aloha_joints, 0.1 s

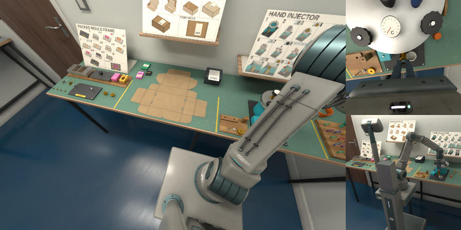R joints 13 27 -35 106 19 53 -52, 424 -309 104, 0 0 -100, -9 -100 0, 12. Torso joints 464. Base. Camera -10 168 635, 51 14 -85, 26 -97 0
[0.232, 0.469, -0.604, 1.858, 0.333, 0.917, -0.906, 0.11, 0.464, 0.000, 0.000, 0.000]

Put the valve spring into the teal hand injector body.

[0.236, 0.478, -0.598, 1.864, 0.340, 0.902, -0.911, 0.06, 0.464, 0.000, 0.000, 0.000]
